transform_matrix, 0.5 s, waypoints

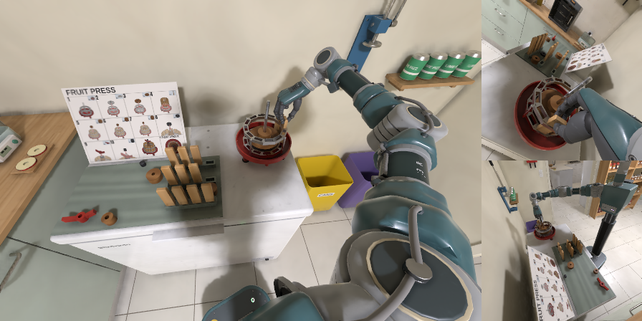R 549 -449 173, -2 3 -100, 37 93 2, 7, tips 15 34 124, 23 56 126, 6 57 125, -9 40 62, -20 38 55. Base. Camera 122 -41 614, 56 -29 -77, -46 -89 0
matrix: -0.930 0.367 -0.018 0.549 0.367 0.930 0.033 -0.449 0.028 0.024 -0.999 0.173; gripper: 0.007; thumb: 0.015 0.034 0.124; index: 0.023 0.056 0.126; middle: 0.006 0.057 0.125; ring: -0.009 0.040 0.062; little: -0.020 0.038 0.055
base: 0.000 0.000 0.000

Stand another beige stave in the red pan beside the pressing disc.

matrix: -0.930 0.367 -0.018 0.549 0.367 0.930 0.032 -0.449 0.028 0.024 -0.999 0.172; gripper: 0.010; thumb: 0.015 0.033 0.124; index: 0.023 0.058 0.126; middle: 0.006 0.059 0.125; ring: -0.010 0.040 0.063; little: -0.020 0.038 0.056
